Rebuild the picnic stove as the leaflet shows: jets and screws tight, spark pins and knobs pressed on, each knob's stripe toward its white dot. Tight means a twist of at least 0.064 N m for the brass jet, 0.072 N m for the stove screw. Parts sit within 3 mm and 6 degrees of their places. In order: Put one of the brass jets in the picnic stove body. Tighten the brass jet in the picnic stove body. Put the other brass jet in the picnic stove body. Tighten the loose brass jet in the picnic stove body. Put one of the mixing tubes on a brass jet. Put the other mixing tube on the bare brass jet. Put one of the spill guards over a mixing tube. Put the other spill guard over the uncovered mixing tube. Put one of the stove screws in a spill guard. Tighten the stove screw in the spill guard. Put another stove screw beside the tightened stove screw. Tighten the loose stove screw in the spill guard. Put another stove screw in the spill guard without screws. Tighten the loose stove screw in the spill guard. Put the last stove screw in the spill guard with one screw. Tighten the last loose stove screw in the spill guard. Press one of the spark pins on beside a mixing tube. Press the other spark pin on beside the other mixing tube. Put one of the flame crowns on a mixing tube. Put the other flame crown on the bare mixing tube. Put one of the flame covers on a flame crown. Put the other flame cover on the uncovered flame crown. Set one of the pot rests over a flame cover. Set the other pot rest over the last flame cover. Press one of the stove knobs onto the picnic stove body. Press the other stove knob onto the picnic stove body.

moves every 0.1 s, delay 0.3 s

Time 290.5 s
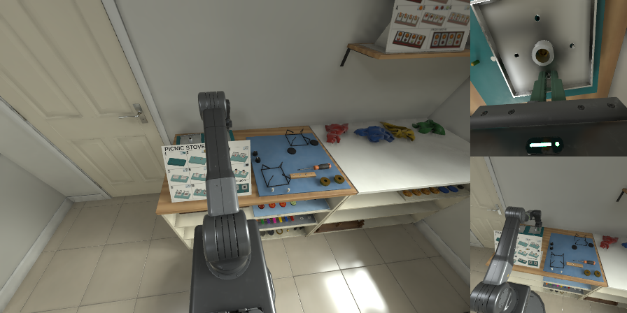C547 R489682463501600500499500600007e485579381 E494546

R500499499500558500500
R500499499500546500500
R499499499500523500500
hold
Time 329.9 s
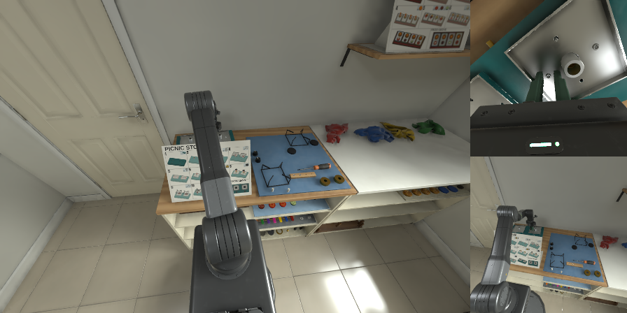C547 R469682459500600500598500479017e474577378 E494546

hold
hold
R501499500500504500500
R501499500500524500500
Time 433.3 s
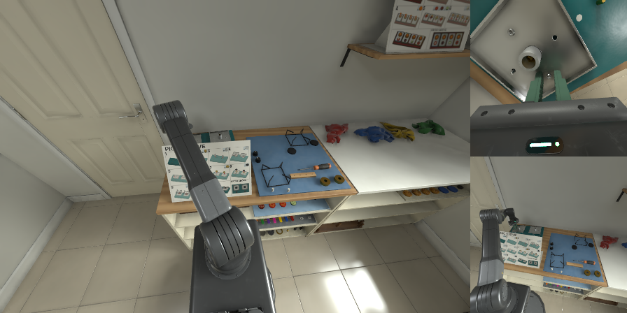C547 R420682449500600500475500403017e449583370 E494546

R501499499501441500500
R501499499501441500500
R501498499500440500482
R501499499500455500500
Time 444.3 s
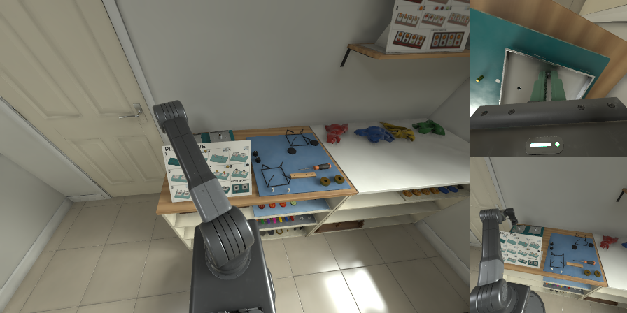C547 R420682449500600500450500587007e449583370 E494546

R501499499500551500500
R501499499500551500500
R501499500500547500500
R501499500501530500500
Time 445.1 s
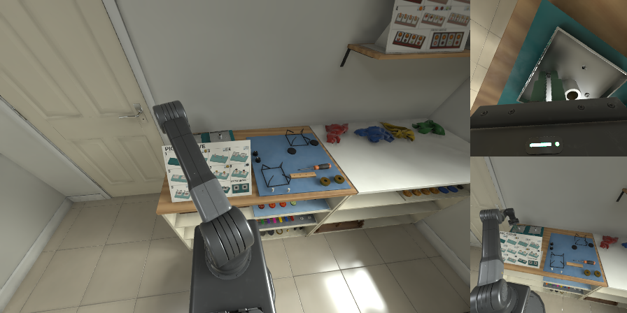C547 R420682449500600500570500572007e449584370 E494546

hold
R501499500501500500514
R501499500500500500513
hold
hold
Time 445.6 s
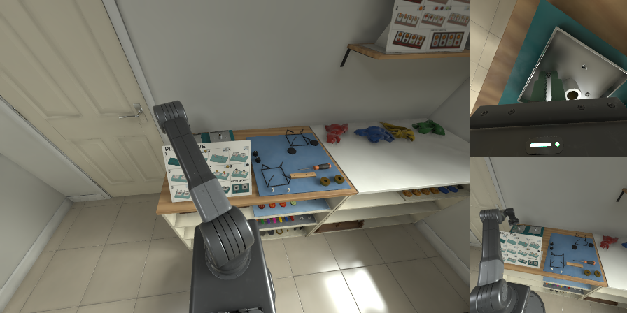C547 R420682449500600500570500571007e449584370 E494546

R501497498
R501489498
R502479499
R508468498501499500500
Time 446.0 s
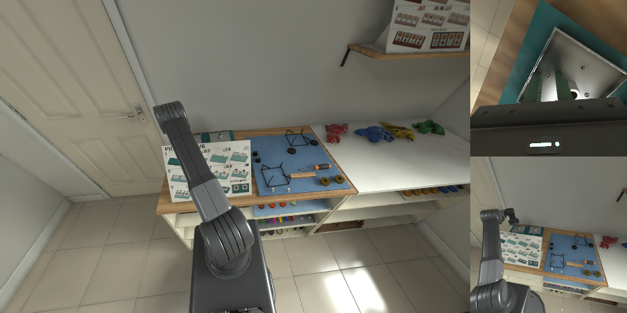C547 R420682449501600499570500571020e449584370 E494546

R518462496500498500500
R533468492500496500500
R547481489500494500500
R554489487500493500500
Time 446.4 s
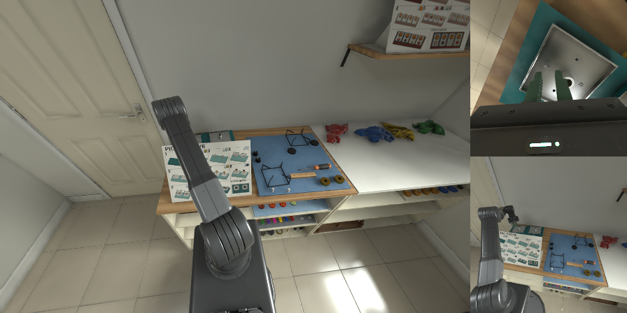C547 R422674449501600500570500572020e450579368 E494546

R555492488500494500500
R555493488500494500500
R555493487500493500500
R555493487500493500500
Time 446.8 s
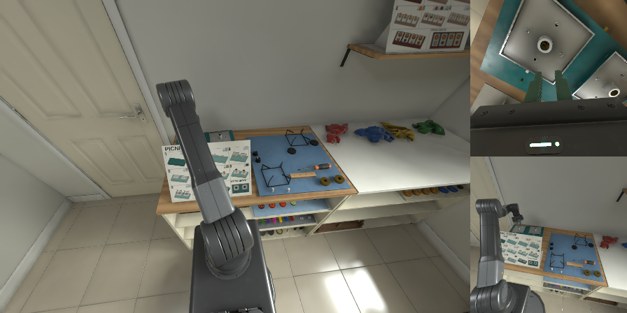C547 R439665445500600500564500577020e460564365 E494546

R555493487500493500500
R555493487499493500500
R555493487499493499500
R555493488500494499500
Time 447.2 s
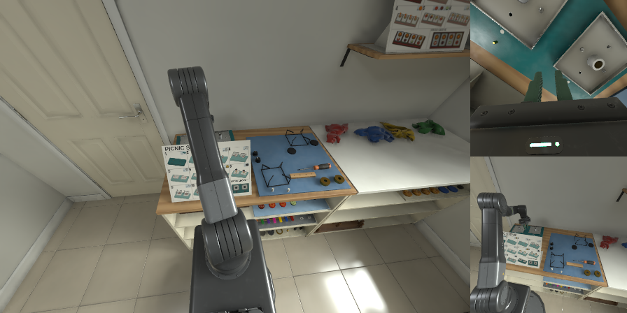C547 R462662440500600501556500583020e473554362 E494546

R554493488500494500500
R554493487500493500500
R554493487500493499500
R554494487500493499500
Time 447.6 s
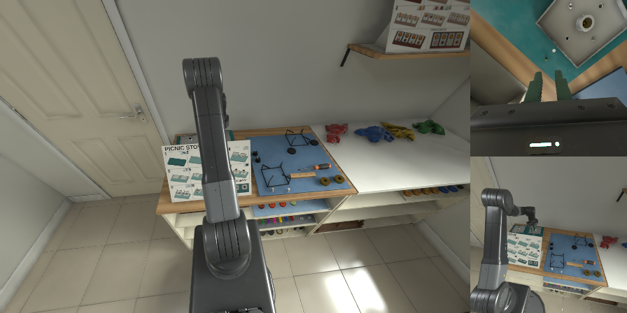C547 R488659435500600500546500589020e485547360 E494546

R554494487500494500500
R554493486500494500500
R553493483500493499500
R550493478500492499500
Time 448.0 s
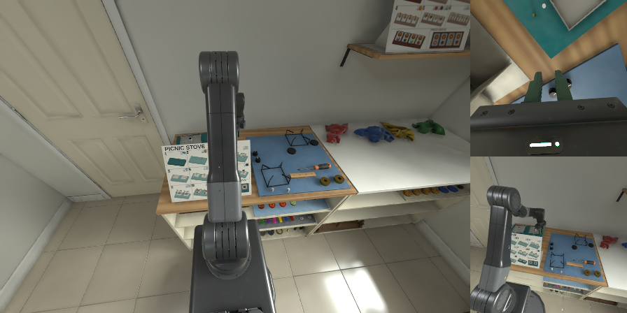C547 R511657430500600500537500593020e496543357 E494546

R547493472500492500500
R543493465500492500500
R537493459500492499500
R530493454500493499500
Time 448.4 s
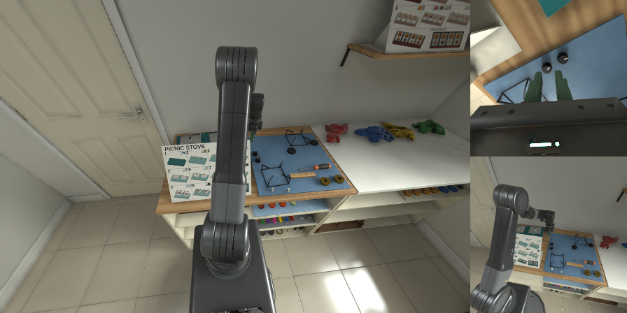C547 R533654422500600500527500596020e507540353 E494546

R523494450499493499500
R517494447499493500500
R512495446500493500500
R510495445500493500500
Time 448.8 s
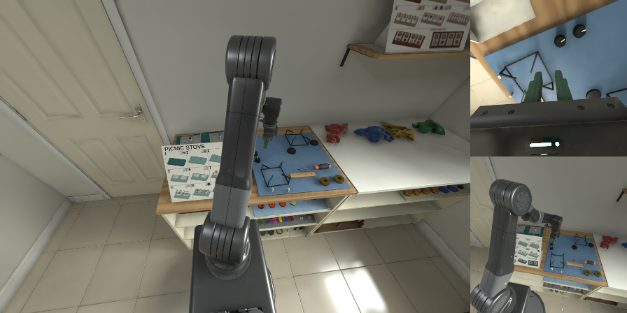C547 R549651405500600501516499599020e515533343 E494546

R509496444499493499500
R508502445499494499500
R507511450500494500500
R506529464500496500500
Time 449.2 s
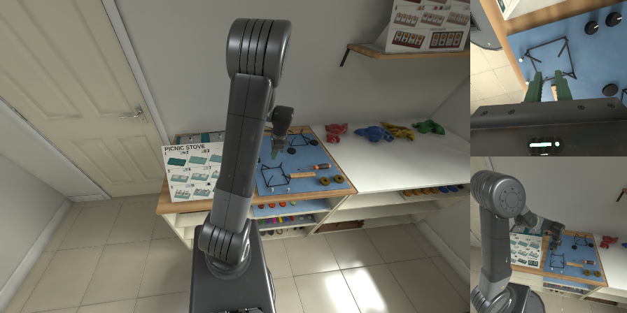C547 R554650382500600501505499600020e517526330 E494546

R503544480499498500500
R501551492499499500500
R500548498
R499536499
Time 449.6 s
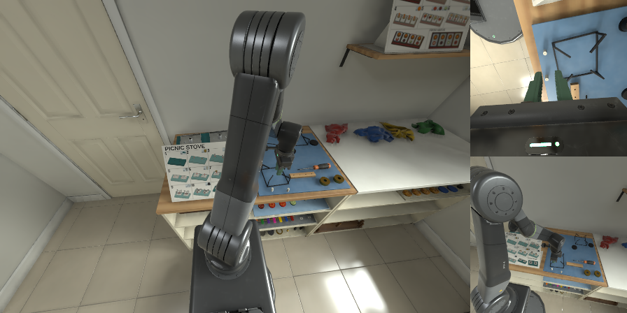C547 R557658364500600501498499600020e519523324 E494546

R499523499
R499511499
hold
hold
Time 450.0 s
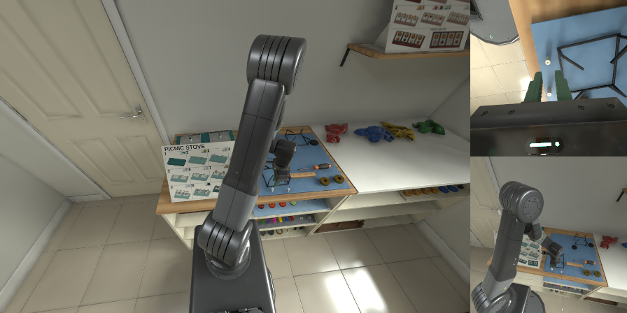C547 R558676363500600500497500600020e527533338 E494546

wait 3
R498500500
hold
hold
R499499499
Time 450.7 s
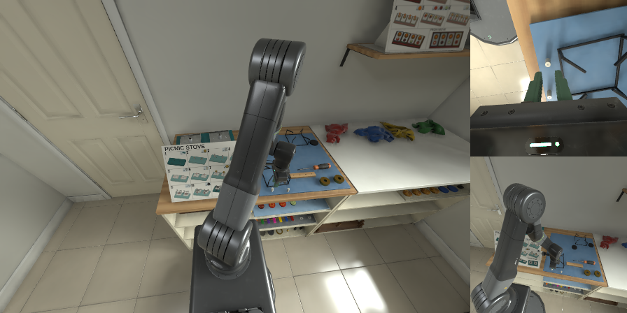C547 R558678363500600500497500600020e528534340 E494546

hold
R499500499
R498506499
R497512498
R497516498500500499500
R497518498
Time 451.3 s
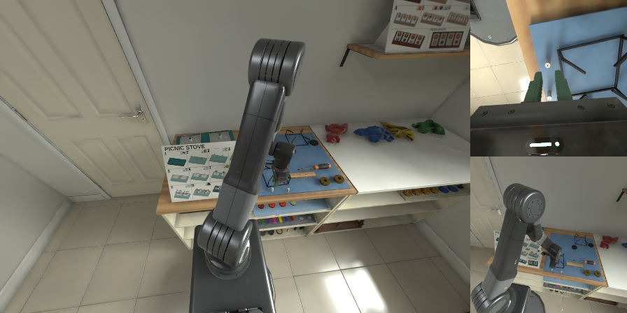C547 R557678363500600500497500600020e528534341 E494546

R498518499
R499516499
R500514499
R500511499
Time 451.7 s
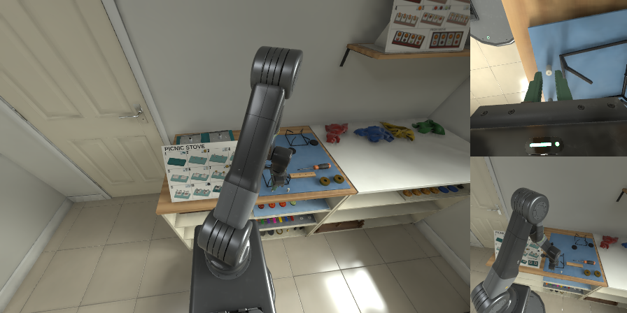C547 R556686362501600500497500600020e530539346 E494546

R499506499
hold
hold
R500499500500500500480
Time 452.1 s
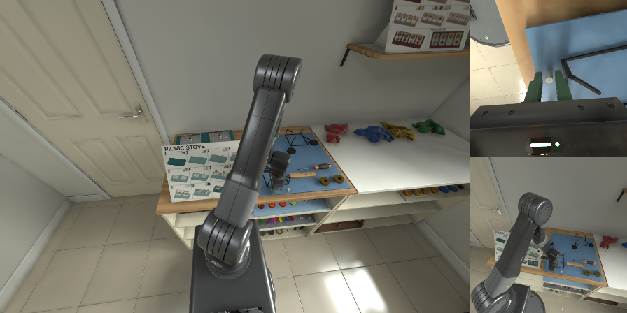C547 R556692362501600500497500600020e532544351 E494546

hold
hold
hold
hold
hold
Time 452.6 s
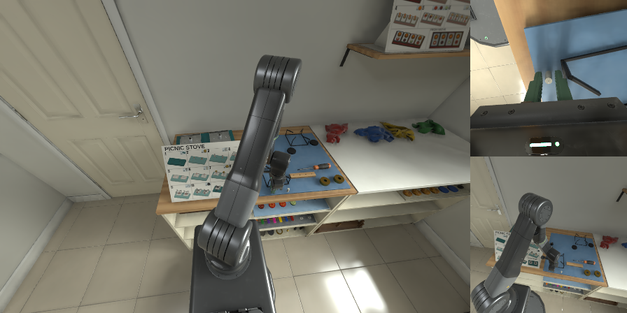C547 R556692362501600500497500600020e532544351 E494546

hold
hold
R499490499
R499479499
R499465499
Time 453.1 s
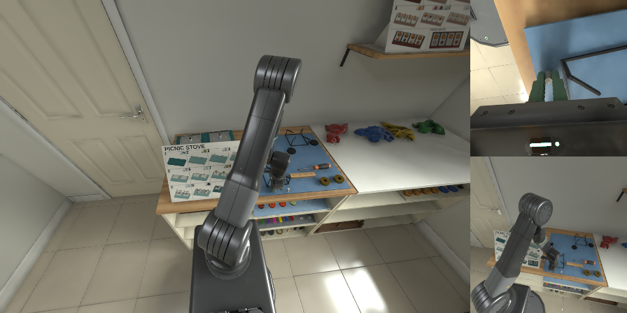C547 R556692362501600500497500600011e532544351 E494546

R499455499
R499448498
R499445499
R498445502
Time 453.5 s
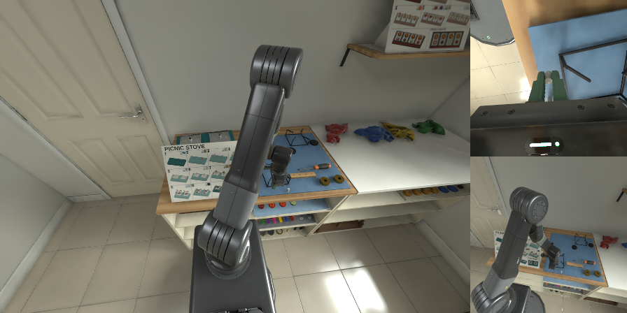C547 R556681362501600500497500600011e529538345 E494546

R497447507500498500500
R494459522500495500500
R491473538500491500500
R488490549499489500500
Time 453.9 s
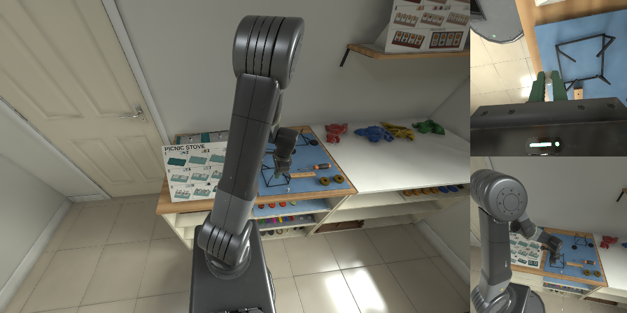C547 R556658363501600500497500600011e520525326 E494546

R486500553500488500500
R485505554500487500500
R483505552501487500500
R479506550501487500500
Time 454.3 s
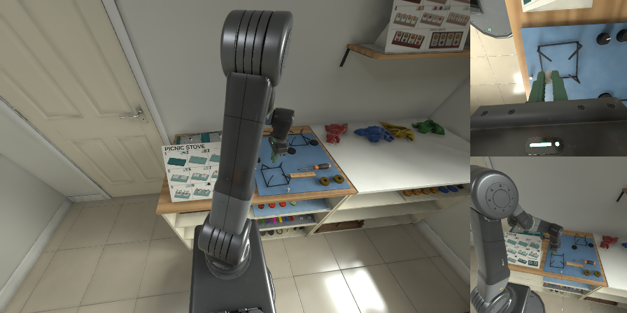C547 R552648380501600499483501599011e515523324 E494546

R473506547501487500500
R467506543501486500500
R463505539501486500500
R459505534501487500500
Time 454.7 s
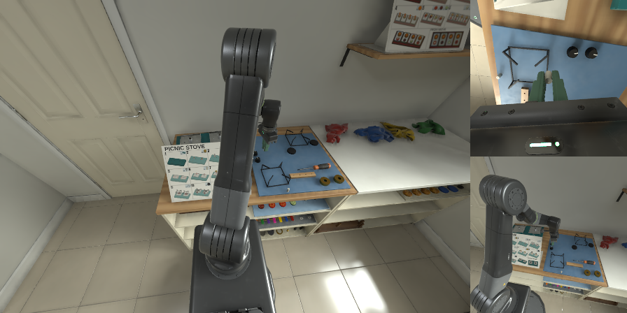C547 R545651399501600500467501594011e513530338 E494546

R455506531500487500500
R452506527500487501500
R450506523501487501500
R450505521501487500500
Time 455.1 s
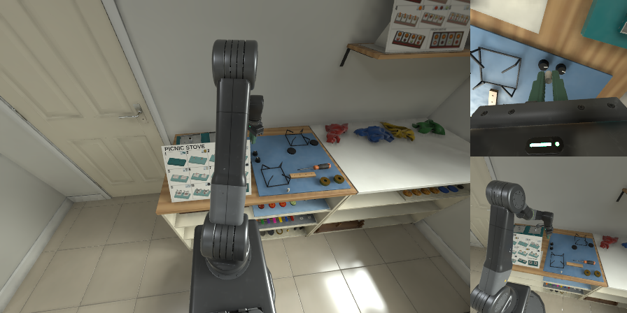C547 R528654418502600501447500585011e506536348 E494546

R449505521500488500500
R449506521500488500500
R449506521501488501500
R449506520501488501500
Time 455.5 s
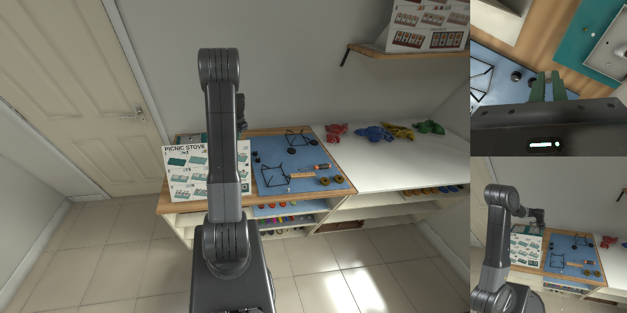C547 R507656429501600501431500573011e496541355 E494546

R450505520500488500500
R450505521500487500500
R450506521501487500500
R450506521501488501500
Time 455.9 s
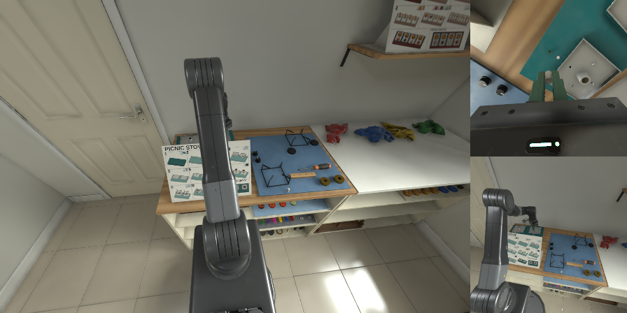C547 R485659438501600501420500560011e485547360 E494546

R450506520501488501500
R450506520500488500500
R449506521500488500500
R450506521501487501500
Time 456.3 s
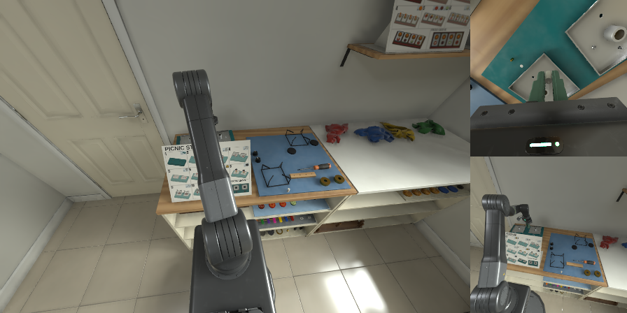C547 R463662447501600501410500544011e474556365 E494546

R452507520501487501500
R457513518500489500500
R463521515500491500500
R478523509
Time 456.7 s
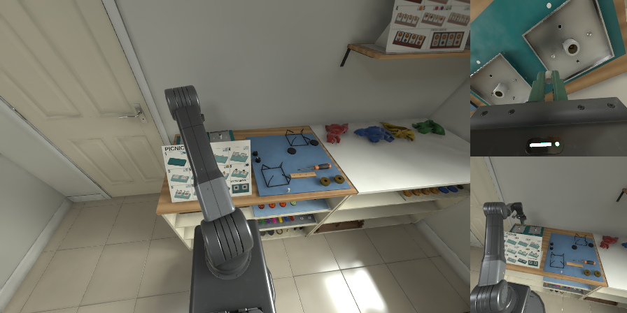C547 R442665456500600502403500526011e463570370 E494546

R492518503501498501500
R500509500
hold
hold
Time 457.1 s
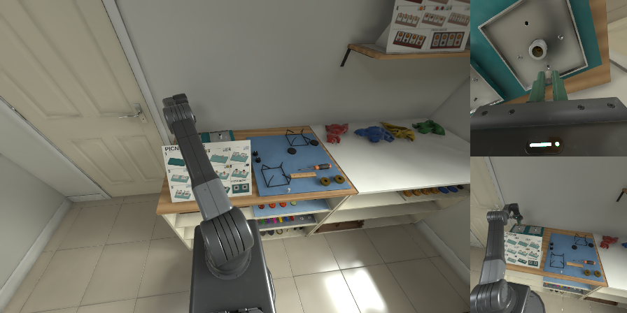C547 R429674461501600501401500516011e454588375 E494546

hold
hold
hold
R503499499
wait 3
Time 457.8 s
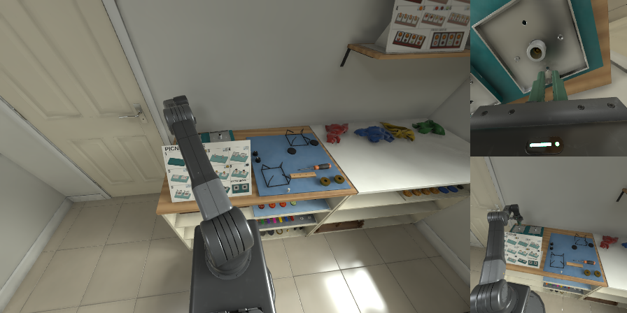C547 R428675462500600502401500515011e454589375 E494546

hold
R501501499
R500504499
R500505498
R500504498
R501504499
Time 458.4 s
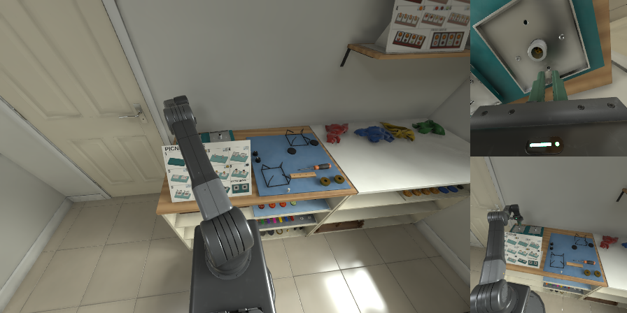C547 R429675462500600502401500515011e454589375 E494546

R501504499
R501505499
R501505499
R501505499
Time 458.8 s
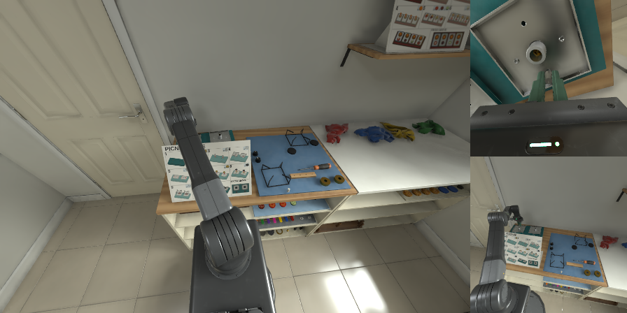C547 R428678462500600502401500515011e454591376 E494546

R501503499
hold
hold
R501499499
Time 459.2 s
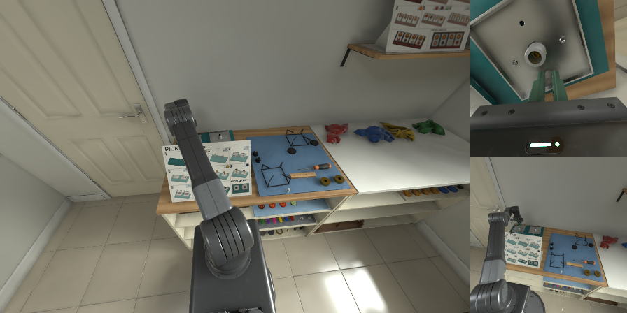C547 R428680462500600502401500515011e453592376 E494546

R501497499
hold
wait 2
R501497499500499500514
R501497499500500500512
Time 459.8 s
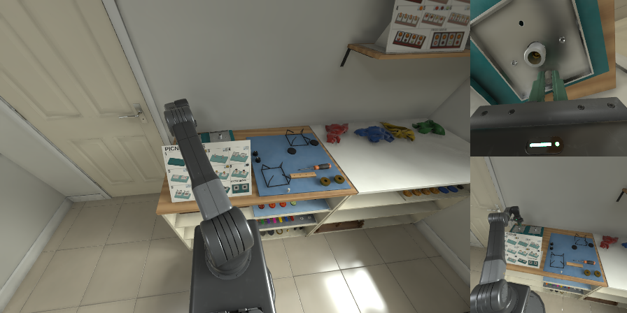C547 R428680461500600502401500515011e453592376 E494546

hold
hold
hold
hold
R501494499
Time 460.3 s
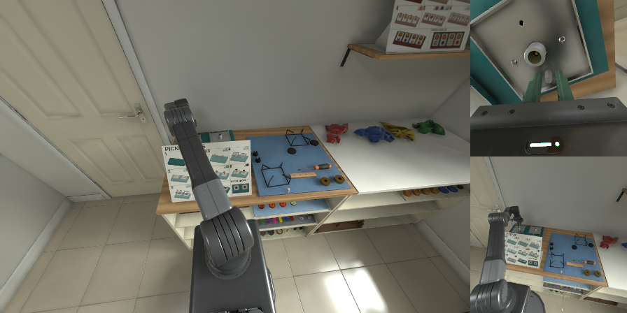C547 R428680462500600502401500515023e453592376 E494546

R501486499
R502473498
R504459498
R515457495500500500503
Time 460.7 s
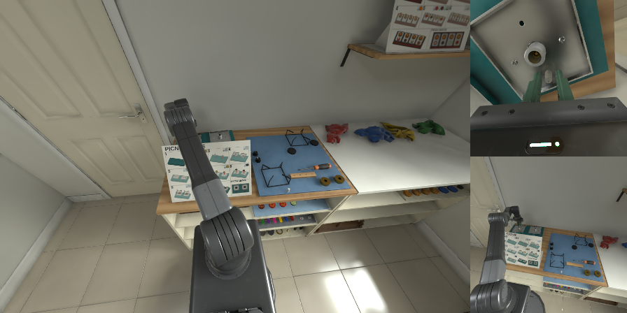C547 R428680462500600502401500515023e453592376 E494546

R533468490
R547482487
R553492485
R555498484
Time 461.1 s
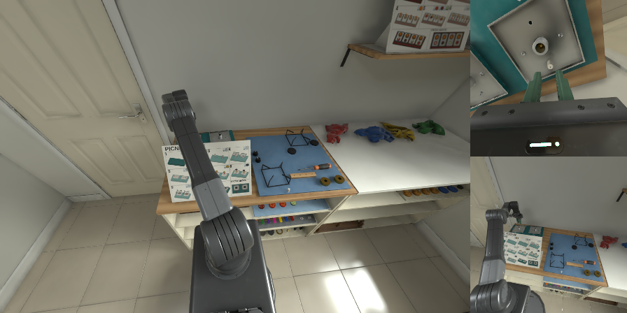C547 R429667461500600502401500515023e456582373 E494546

R555499483
R555498484
R555498484
R555499484
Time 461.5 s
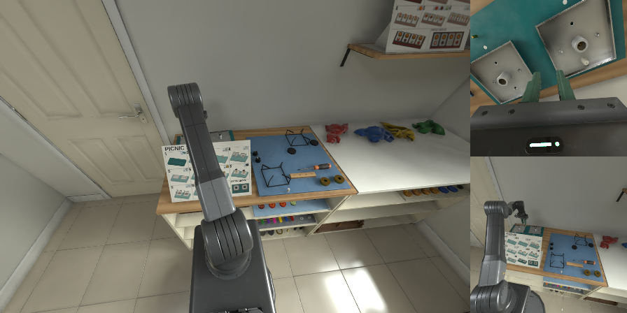C547 R452661455500600502401500515026e467566370 E494546

R554499484
R554499484
R554499484
R554499484
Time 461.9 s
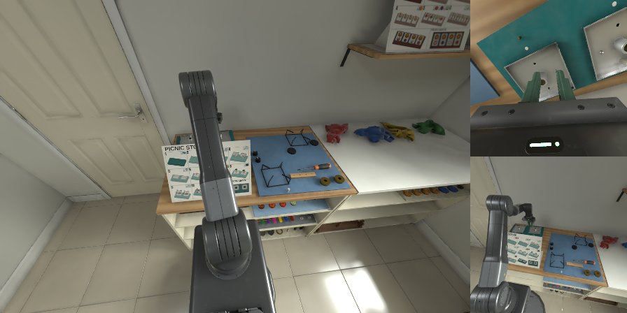C547 R475660449500600502401500515026e479556367 E494546

R554499484
R554499484
R554500484
R554499484
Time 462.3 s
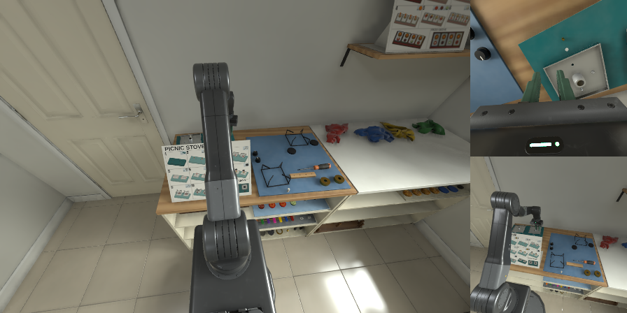C547 R498660443500600502401500515026e491551364 E494546

R554499484
R554499483499500499500
R554499483
R552500480
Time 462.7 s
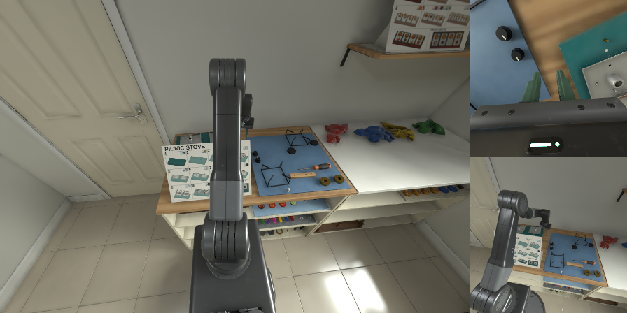C547 R518660437500600502401499515026e503548362 E494546

R550501476
R546502470
R542503464
R537505458
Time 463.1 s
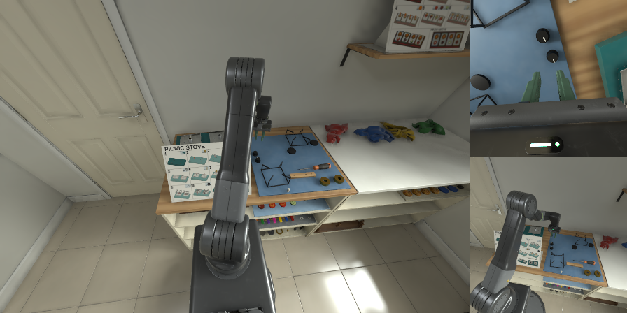C547 R541660430500600501401500515026e515547360 E494546

R531507454
R524508451
R518508448
R514508446499500500500
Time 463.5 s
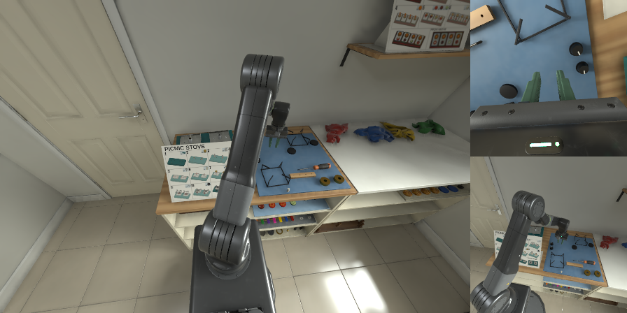C547 R561662417500600501401500515026e524544354 E494546

R511509445
R510510445
R510510445
R509514449
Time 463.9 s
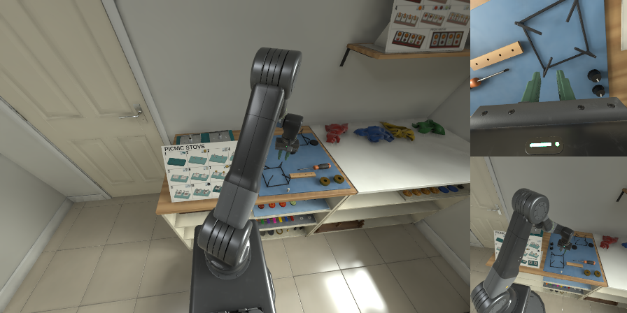C547 R571666396500600501401500515026e530539346 E494546

R508521455
R505524467
R502522483
R500515494
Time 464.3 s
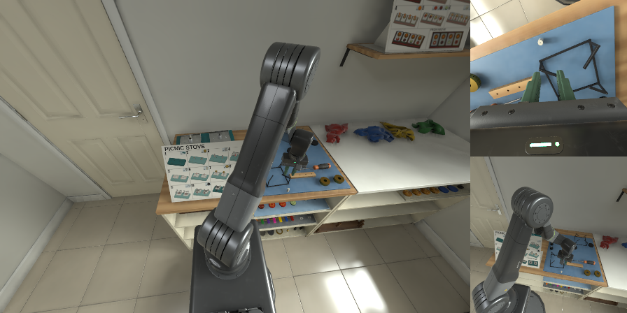C547 R576670373500600501401500515026e536536338 E494546

R499507498
hold
hold
hold
